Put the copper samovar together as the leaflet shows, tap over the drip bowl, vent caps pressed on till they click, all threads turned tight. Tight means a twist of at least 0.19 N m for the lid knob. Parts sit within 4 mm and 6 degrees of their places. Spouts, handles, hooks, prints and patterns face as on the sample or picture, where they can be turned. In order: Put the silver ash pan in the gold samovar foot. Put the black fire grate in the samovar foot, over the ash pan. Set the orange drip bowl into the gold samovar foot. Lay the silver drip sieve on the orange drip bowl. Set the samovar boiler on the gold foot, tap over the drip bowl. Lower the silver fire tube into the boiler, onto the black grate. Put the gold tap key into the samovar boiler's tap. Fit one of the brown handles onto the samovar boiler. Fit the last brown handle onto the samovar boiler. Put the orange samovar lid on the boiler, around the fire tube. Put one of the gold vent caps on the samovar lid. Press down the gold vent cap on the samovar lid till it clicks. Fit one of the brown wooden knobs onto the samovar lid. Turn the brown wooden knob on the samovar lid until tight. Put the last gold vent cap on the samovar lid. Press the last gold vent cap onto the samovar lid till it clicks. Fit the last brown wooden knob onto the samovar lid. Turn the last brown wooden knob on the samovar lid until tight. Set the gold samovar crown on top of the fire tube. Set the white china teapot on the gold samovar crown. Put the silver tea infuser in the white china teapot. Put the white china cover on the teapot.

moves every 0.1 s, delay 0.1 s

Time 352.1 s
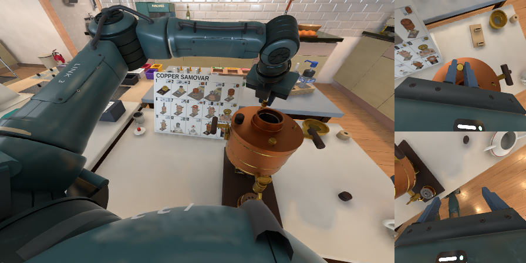C544 R603560267500600500588500452098e633530202 L559563342536584540575500434017e464517325 E522545

L500500500
hold
L499500500
L499502500
L500504500e501497499
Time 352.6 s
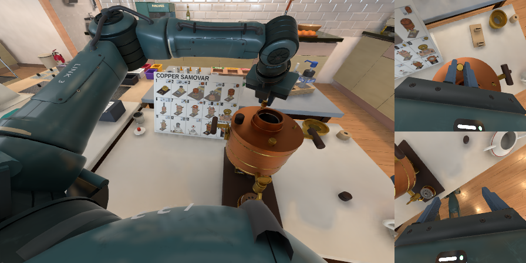C544 R603560267500600500588500452098e633530202 L558563342536584540575500434017e463517326 E522545

L500506500e501497499
L500506499e501501500
L500507500
L500507500
